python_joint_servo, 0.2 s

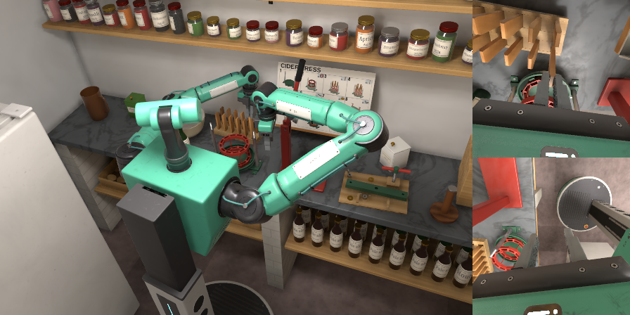R joints 132 43 -102 128 -55 86 -27, 381 -145 360, -1 0 -100, -95 -31 1, 42. L joints 82 20 -75 63 83 -103 42, 716 137 171, -13 0 -99, -1 -100 0, 8. Torso joints 701. Base. Camera -611 -712 1341, 60 44 -67, 50 -86 -11
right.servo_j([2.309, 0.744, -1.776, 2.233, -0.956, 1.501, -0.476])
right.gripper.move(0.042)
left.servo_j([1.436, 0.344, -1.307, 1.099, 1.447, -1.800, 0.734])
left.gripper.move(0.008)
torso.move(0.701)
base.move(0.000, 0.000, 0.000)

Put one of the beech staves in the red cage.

right.servo_j([2.308, 0.743, -1.777, 2.234, -0.958, 1.499, -0.476])
left.servo_j([1.488, 0.393, -1.326, 1.198, 1.519, -1.838, 0.657])
left.gripper.move(0.000)
